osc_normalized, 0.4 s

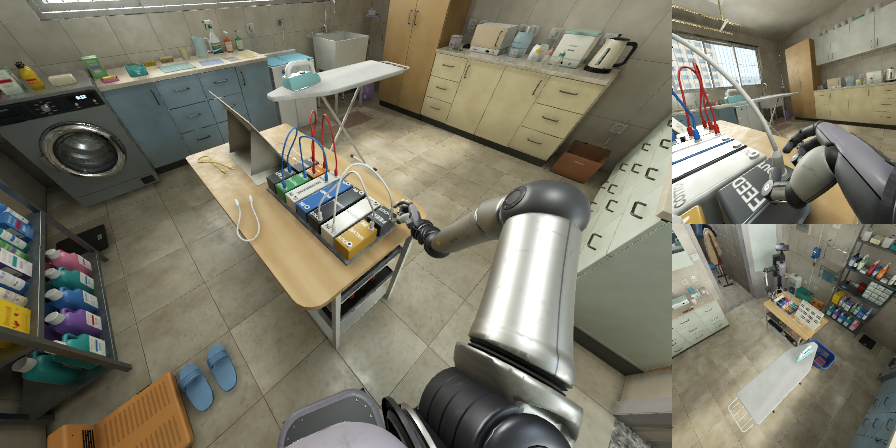R 575 -365 849, 72 53 -45, 66 -71 23, 14, tips 14 21 91, 14 58 92, 6 37 62, -8 34 55. Base. Head -18 48. Camera 126 -27 1374, 64 -21 -74, -31 -95 0

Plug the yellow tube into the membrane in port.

[-0.150, -0.136, 0.097, 0.000, 0.000, 0.000, 0.64, 0.000, 0.000, 0.000, 0.000, 0.000, 0.000, 0.000, 0.000, 0.000, 0.000, 0.000, 0.000, 0.000, 0.000, 0.000, 0.000, 0.000]
